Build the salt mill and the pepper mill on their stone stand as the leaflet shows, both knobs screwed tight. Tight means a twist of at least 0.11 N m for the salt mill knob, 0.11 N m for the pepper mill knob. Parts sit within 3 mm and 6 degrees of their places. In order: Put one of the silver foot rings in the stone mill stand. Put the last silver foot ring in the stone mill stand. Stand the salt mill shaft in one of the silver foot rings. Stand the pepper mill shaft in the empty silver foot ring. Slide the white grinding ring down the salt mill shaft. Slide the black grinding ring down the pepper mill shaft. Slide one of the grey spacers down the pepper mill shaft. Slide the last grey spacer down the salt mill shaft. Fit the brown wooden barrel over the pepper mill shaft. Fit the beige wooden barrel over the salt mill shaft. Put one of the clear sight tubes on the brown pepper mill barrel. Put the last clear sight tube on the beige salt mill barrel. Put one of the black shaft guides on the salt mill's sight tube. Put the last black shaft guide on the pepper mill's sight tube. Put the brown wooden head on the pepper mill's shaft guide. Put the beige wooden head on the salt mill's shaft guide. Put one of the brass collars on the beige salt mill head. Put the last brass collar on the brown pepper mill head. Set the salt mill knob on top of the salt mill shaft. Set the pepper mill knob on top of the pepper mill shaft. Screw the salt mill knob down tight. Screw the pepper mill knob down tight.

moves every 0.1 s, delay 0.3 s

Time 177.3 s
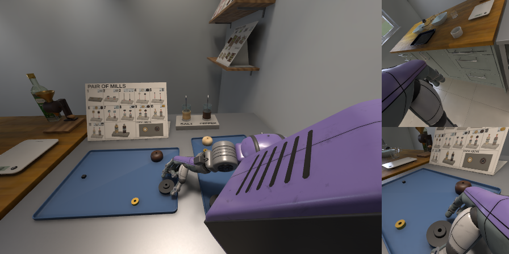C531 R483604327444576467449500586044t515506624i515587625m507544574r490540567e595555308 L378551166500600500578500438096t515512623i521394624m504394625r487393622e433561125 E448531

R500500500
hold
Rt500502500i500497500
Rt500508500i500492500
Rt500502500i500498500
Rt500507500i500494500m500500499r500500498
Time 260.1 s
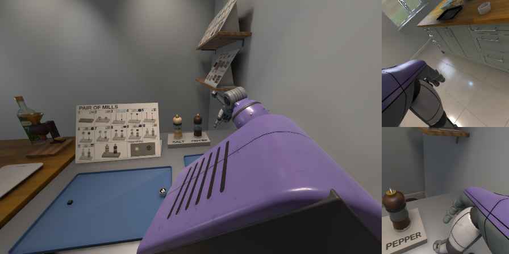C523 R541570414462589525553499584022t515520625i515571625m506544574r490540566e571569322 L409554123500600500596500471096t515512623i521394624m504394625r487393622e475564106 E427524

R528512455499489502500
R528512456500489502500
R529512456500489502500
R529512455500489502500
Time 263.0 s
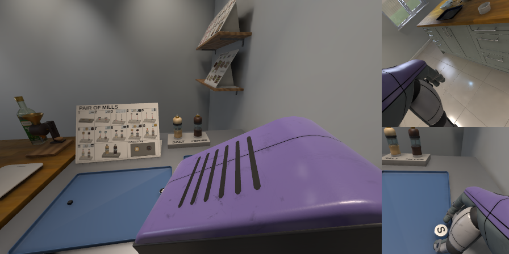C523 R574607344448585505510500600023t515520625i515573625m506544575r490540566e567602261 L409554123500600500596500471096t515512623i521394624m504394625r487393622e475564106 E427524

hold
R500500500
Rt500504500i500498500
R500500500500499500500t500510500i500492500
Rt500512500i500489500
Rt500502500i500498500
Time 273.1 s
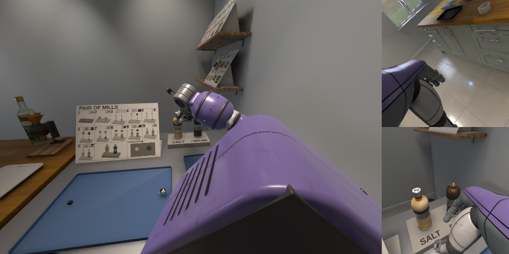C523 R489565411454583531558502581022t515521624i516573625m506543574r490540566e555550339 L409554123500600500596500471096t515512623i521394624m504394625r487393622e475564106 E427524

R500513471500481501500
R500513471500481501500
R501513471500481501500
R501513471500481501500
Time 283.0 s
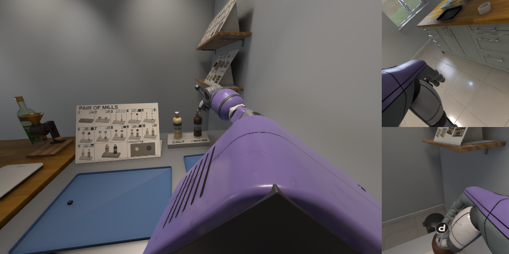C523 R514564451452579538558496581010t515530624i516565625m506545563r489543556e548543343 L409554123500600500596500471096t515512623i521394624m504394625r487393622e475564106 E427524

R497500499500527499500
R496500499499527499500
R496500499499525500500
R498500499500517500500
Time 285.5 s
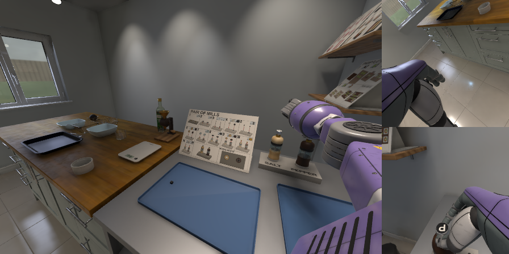C519 R659566388535579550585495447011t516529624i515565625m506544565r489543558e596534306 L365556210500600500553500415096t515512623i521394624m504394625r487393622e403566153 E468519

E566493
hold
hold
hold
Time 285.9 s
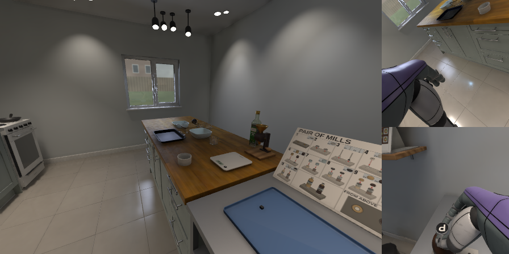C515 R725567266558579520538496408011t516529624i515565625m506544565r489543558e626536236 L382558294500600500494500400096t515512623i521394624m504394625r487393622e380568225 E504515

hold
hold
hold
hold
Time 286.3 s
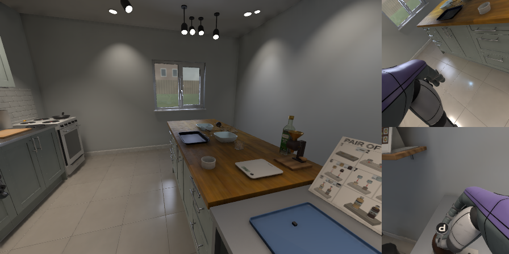C514 R727568247560579515530496405011t516529624i515565625m506544565r489543558e627536226 L388558303500600500486500401096t515512623i521394624m504394625r487393622e380568235 E509514

Rt500502500i500497500
Rt500499500i500499500 Le499498497
Ri500501500
Rt500498500i500502500 Le498496495
Rt500498500i500503500
R500499500t500497500i500503500
R497495499t500494500i500504500m500499503r500499503 L503503501
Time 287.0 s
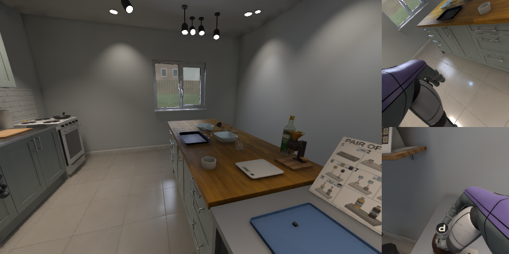C514 R728568247560579515530496405012t515528624i515566625m506544565r489543558e627536226 L388558303500600500486500401096t515512623i521394624m504394625r487393622e380567234 E509514

R494491498i500504500m500499506r500499505 L508509503
R490488497m500499507r501498506 L514518505
R488486497m500500506 L521525507500499500500
R484488497500499501500r500499503 L528534509
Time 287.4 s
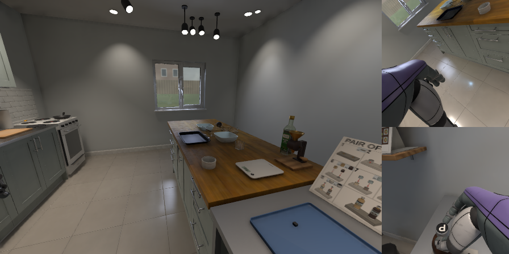C514 R727567247560579515530495405017t515525624i515570625m506544565r489543558e627536225 L389559303500600500485500401096t515512623i521394624m504394625r487393622e380567233 E509514

R479492498 L532538511500499500500
R468492501500497501500m500500501 L534541512
R460491504500494501500r500500501 L533540511501498500500
R454490509499489502500e498517470 L535542511501497499500
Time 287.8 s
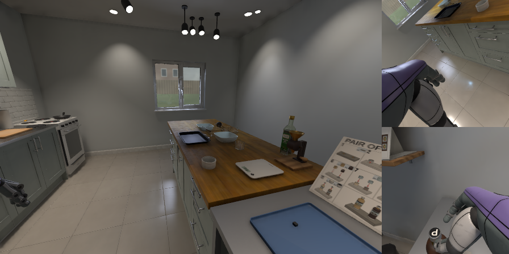C514 R720561246559579516531496405022t515521624i515573625m506543573r490540565e628538213 L399572307500600500487500401096t515512623i521394624m504394625r487393622e382574230 E509514

R453490513498485504500e497512475 L535542512501497499500e506511501
R457491514498483505500e497508481 L534542512500497500500e505510506
R463492514498482505500 L535542512500497500500
R468492514498481504500 L535541512501497500500
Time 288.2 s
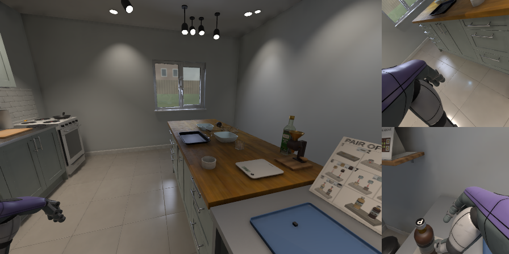C514 R705557248557580521539496408022t515521624i515573625m506543574r490540566e627544203 L412587312500600500489500401096t515512623i521394624m504394625r487393622e384577229 E509514

R472494512497481504500 L534542512501497499500
R474495511497481504500 L534542513501497499500
R475495511497481504500 L534541513501496500500
R476495511497481504500 L534541513501496500500
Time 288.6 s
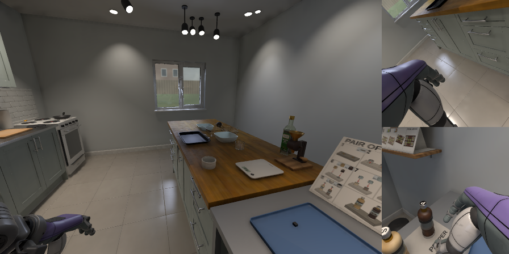C514 R687553255544584532565496424022t515521624i515573625m506543574r490540566e626549195 L429607317500600499494499400096t515512623i521394624m504394625r487393622e386581235 E509514

R477494511497482503500 L535541513500497500500
R477494511497481503500 L536542512500497500500
R477495510496482503500 L534541512501497500500
R476495510496482502500 L534542512501497500500
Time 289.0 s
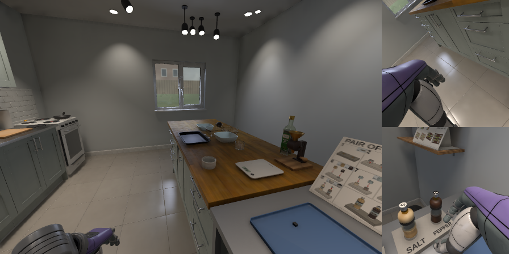C514 R677551259532587538581496442022t515521624i515573625m506543574r490540566e625550193 L441623322500600500499500400096t515512623i521394624m504394625r487393622e393590241 E509514

R477495511497482502500 L533540512500496500500
R477494511497481502500e500496499 L532541510500496500500
R476494511496481501500 L529541506501497500500
R477495511496482501500 L520540495501497500500
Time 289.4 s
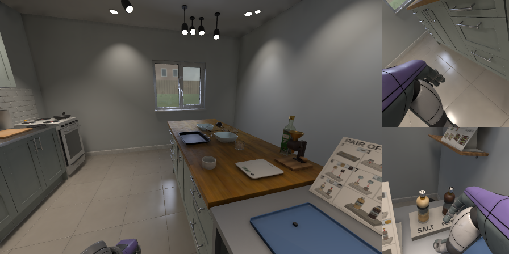C514 R665549264517590540595496469022t515521624i515573625m506543574r490540566e625552192 L458643328500600500504500400096t515512623i521394624m504394625r487393622e413606246 E509514

R476494511496482501500 L513543484500497500500
R476494510496482501500 L506543474500497500500
R476494511496482501500 L500542466500497500500
R476494512496481500500 L494540460500497500500
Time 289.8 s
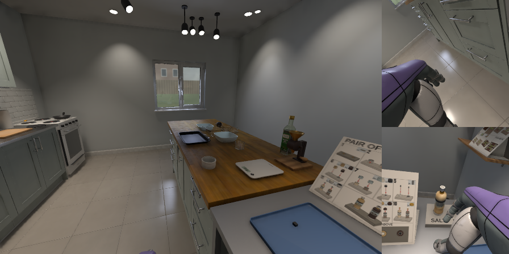C514 R654546269504593537600497497022t515521624i515573625m506543574r490540566e625550193 L469660328500600500509500400096t515512623i521394624m504394625r487393622e424613243 E509514

R477495511496482500500 L491536460501497500500e495500466
R476495511496482500500 L490533459e493498467
R475494512497482499500 L488532457500498500500e494497467
R476494512497482499500 L488529460
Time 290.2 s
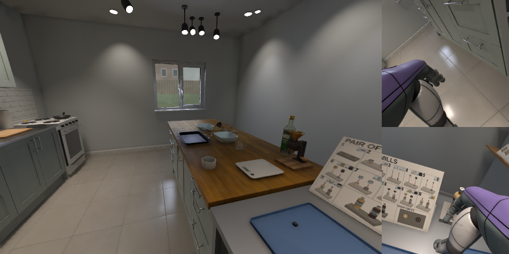C514 R645544273496595532598497521022t515521624i515573625m506543574r490540566e625549195 L469676315500600500513499401096t515512623i521394624m504394625r487393622e425615233 E509514

R476494512496481499500 L489524465
R476495512496482498500 L491518473
R475495511497482498500 L492513480
R475495511497482498500 L495509486
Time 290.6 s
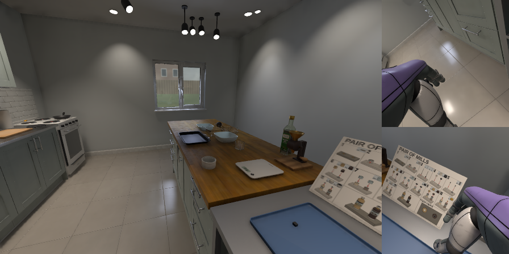C514 R633542278489596524587498549022t515521624i515573625m506543574r490540566e627545199 L464691296500600500516500401096t515512623i521394624m504394625r487393622e422613217 E509514

R476494511497482498500 L497507490
R476495512497482498500 L498504494
R475495512497482498500 L499501498
R474495512498482497500
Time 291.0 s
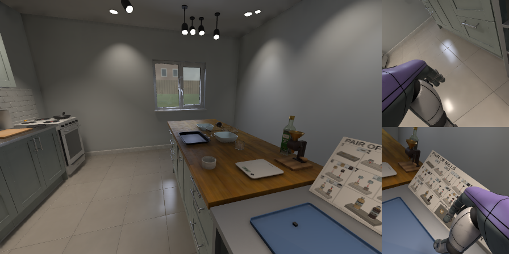C514 R623540282487598516573498569022t515521624i515573625m506543574r490540566e627542202 L462696288500600500516500401096t515512623i521394624m504394625r487393622e422613212 E509514

R474494511498482497500
R475494511498482497500
R475495511498482497500
R474495512499482497500
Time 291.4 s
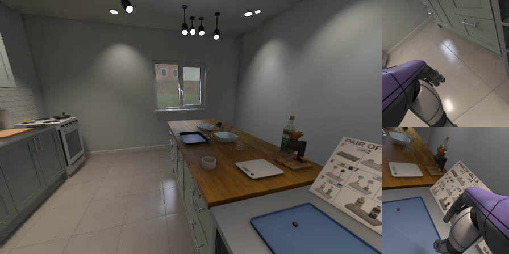C514 R612538287488599508552499586022t515521624i515573625m506543574r490540566e627537207 L461697286500600500516500401096t515512623i521394624m504394625r487393622e422612211 E509514

R472494512499482497500
R469493513499482496500e497486520
R465492515499482496500e496485524
R459492518499482497500
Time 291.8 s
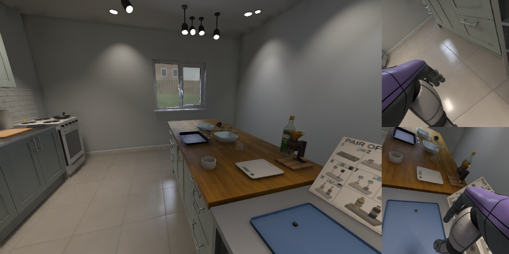C514 R601535291491600503526500596022t515521624i515573625m506543574r490540566e627532213 L461697286500600500516500401096t515512623i521394624m504394625r487393622e422612211 E509514

R456491519500484497500
R457492518500487497500
R460492516501491498500
R468493513501495500500
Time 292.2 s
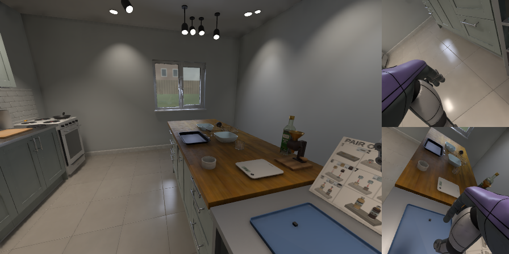C514 R584531299498600499497501600022t515521624i515573625m506543574r490540566e624522226 L461697286500600500516500401096t515512623i521394624m504394625r487393622e422612211 E509514

R477495510500497500500e491490518
R487497506500499500500
hold
hold
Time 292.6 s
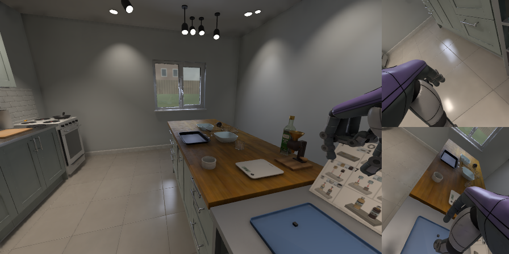C514 R570528305500600500485500599022t515521624i515573625m506543574r490540566e620515233 L461697286500600500516500401096t515512623i521394624m504394625r487393622e422612211 E509514

hold
hold
R497499502
R494499503
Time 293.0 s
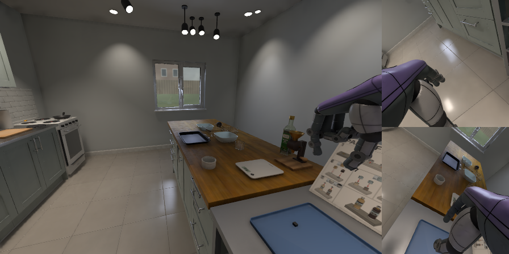C514 R566528306501600499485501599022t515521624i515573625m506543574r490540566e618514237 L461697286500600500516500401096t515512623i521394624m504394625r487393622e422612211 E509514

hold
hold
hold
hold
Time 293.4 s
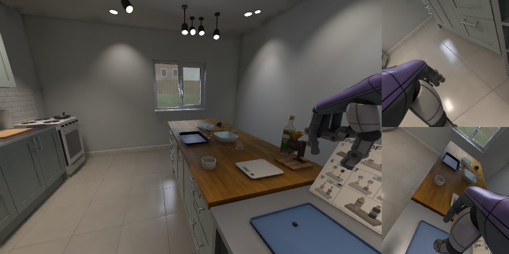C514 R565528307500600500484501599022t515521624i515573625m506543574r490540566e618514237 L461697286500600500516500401096t515512623i521394624m504394625r487393622e422612211 E509514

B503501501
B507504502
B512507504
B517510506
B523512508
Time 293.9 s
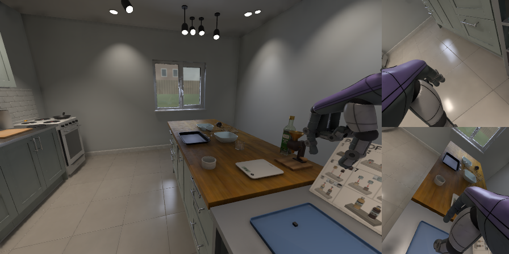C514 R565527307500600500485500599022t515521624i515573625m506543574r490540566e617514239 L461697287500600500516500401096t515512623i521394624m504394625r487393622e421612212 E509514

B528515510
B532517511
R499500501 B536519512
B539522513
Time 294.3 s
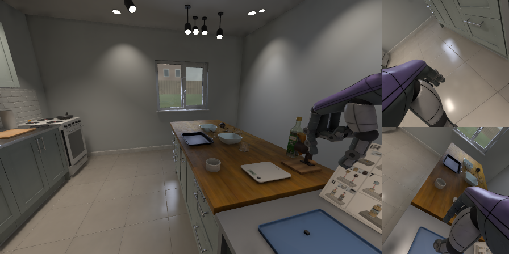C514 R565527307500600500485500599022t515521624i515573625m506543574r490540566e618514238 L461697287500600500516500401096t515512623i521394624m504394625r487393622e422612212 E509514

B543524515
B548526517
B551528518
B554530519
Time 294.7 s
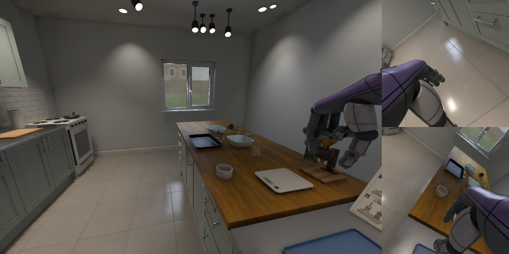C514 R565527307500600500485500599022t515521624i515573625m506543574r490540566e616513241 L461697287500600500516500401096t515512623i521394624m504394625r487393622e420612214 E509514

B557532520
B560534521
B562535521
B562535521
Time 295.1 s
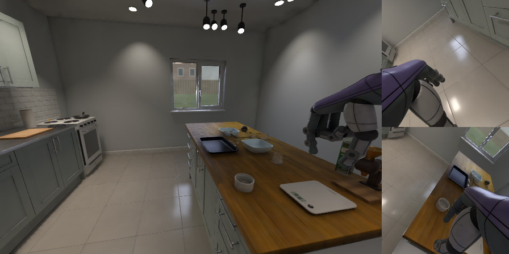C514 R565527307500600500485500599022t515521624i515573625m506543574r490540566e616513242 L461697287500600500516500401096t515512623i521394624m504394625r487393622e420612214 E509514

B563535522
L500500499 B564535522
B564535522
B564536523
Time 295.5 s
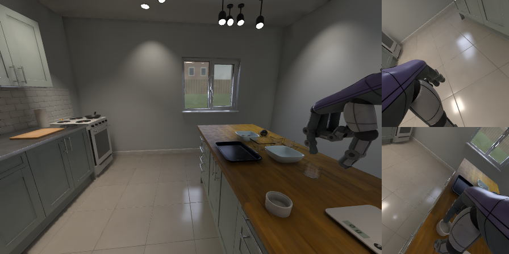C514 R565527307500600500485500599022t515521624i515573625m506543574r490540566e616513242 L461697286500600500516500401096t515512623i521394624m504394625r487393622e420612214 E509514

B564536523
B564536522
B563535521
B561534521
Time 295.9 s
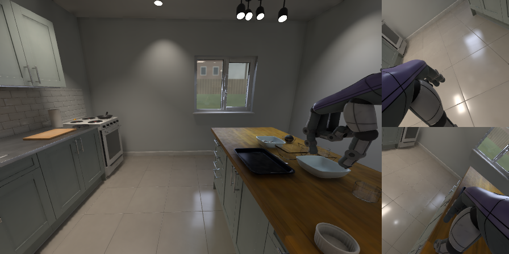C514 R565528307500600500485500599022t515521624i515573625m506543574r490540566e616513242 L461697286500600500516500401096t515512623i521394624m504394625r487393622e420612214 E509514

B559533521
B556531520
B553529518
B551528517
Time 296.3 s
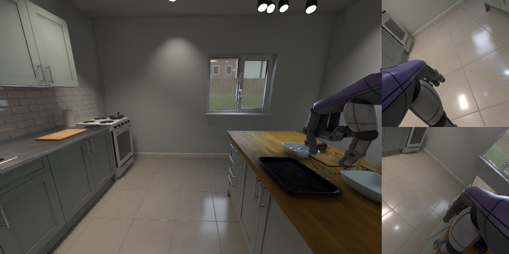C514 R565527307500600500485500599022t515521624i515573625m506543574r490540566e616513242 L461697286500600500516500401096t515512623i521394624m504394625r487393622e420612214 E509514

B548526516
B544524515
B541523515
B535520513
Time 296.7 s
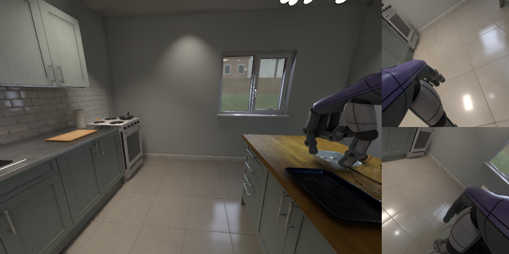C514 R565527307500600500485500599022t515521624i515573625m506543574r490540566e618513238 L461697286500600500516500401096t515512623i521394624m504394625r487393622e422612211 E509514

B532518511
B527514509
B522512508
B517509506
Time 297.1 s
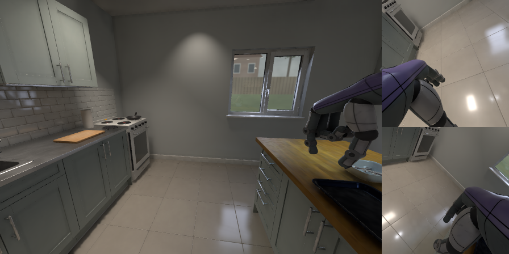C514 R565527307501600499485501599022t515521624i515573625m506543574r490540566e617513239 L461697286500600500516500401096t515512623i521394624m504394625r487393622e421612212 E509514

B512507504
B507504502
hold
B503500500
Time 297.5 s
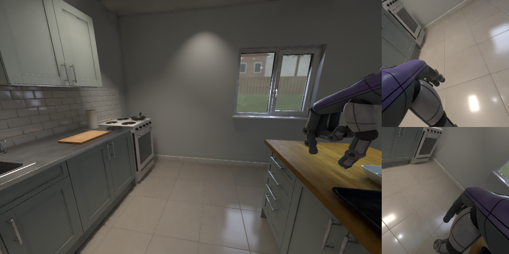C514 R565528307501600499485501599022t515521624i515573625m506543574r490540566e618513237 L461697286500600500516500401096t515512623i521394624m504394625r487393622e422612211 E509514

B505500500
B509500500
B513500500
B517500500
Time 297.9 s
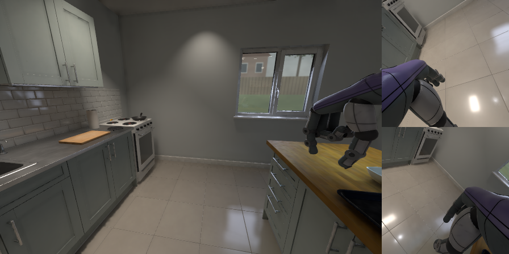C514 R565527307500600500485500599022t515521624i515573625m506543574r490540566e618513238 L461697287500600500516500401096t515512623i521394624m504394625r487393622e422612212 E509514

B520500500
B523500500
B527500500
B530500500
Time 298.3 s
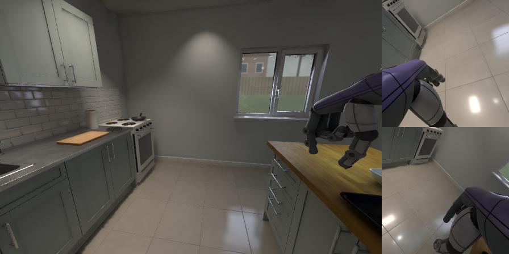C514 R565527307500600500485500599022t515521624i515573625m506543574r490540566e618513239 L461697286500600500516500401096t515512623i521394624m504394625r487393622e422612213 E509514

B533500500
B535500500
B539500500
B543500500
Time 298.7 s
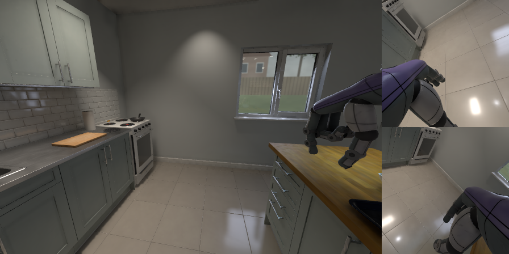C514 R565527307500600500485500599022t515521624i515573625m506543574r490540566e618513239 L461697286500600500516500401096t515512623i521394624m504394625r487393622e422612213 E509514

B545500500
B548500500
B550500500
B553500500
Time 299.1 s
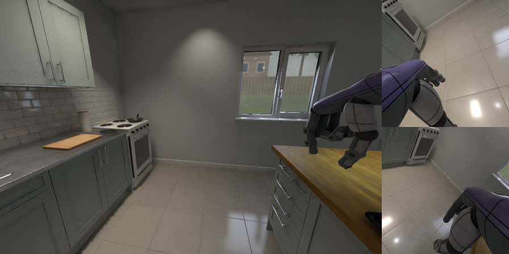C514 R565527307500600500485500599022t515521624i515573625m506543574r490540566e618513238 L461697287500600500516500401096t515512623i521394624m504394625r487393622e422612211 E509514

B555500500
B558500500
B561500500
B563500500
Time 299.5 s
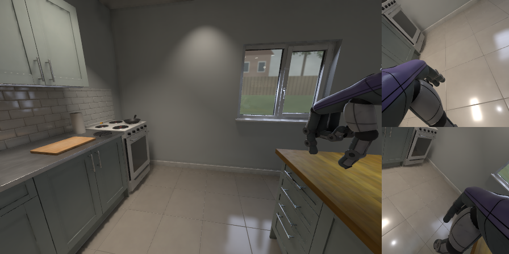C514 R565527307500600500485500599022t515521624i515573625m506543574r490540566e618513240 L461697286500600500516500401096t515512623i521394624m504394625r487393622e422612214 E509514

B564500499
B566500499
B568500500
B569500500
